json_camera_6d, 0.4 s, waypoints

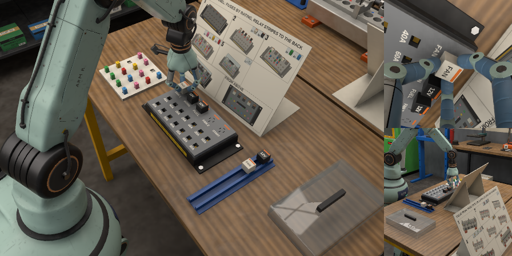R -26 -135 1157, 3 64 77, 81 -46 35, 25, tips 0 -19 145, 20 10 146, -18 9 146. Base. Camera 861, 0 -66 -76
{"arm": {"position": [-0.026, -0.135, 1.157], "rotation": [-0.582, -0.612, 0.535, 0.813, -0.464, 0.353], "gripper": 0.025, "thumb": [0.000, -0.019, 0.145], "index": [0.020, 0.010, 0.146], "middle": [-0.018, 0.009, 0.146]}, "base": [0.000, 0.000, 0.000]}

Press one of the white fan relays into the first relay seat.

{"arm": {"position": [-0.026, -0.128, 1.164], "rotation": [-0.582, -0.612, 0.536, 0.813, -0.463, 0.354], "gripper": 0.010, "thumb": [0.000, -0.007, 0.140], "index": [0.001, 0.001, 0.136], "middle": [0.001, 0.000, 0.137]}, "base": [0.000, 0.000, 0.000]}
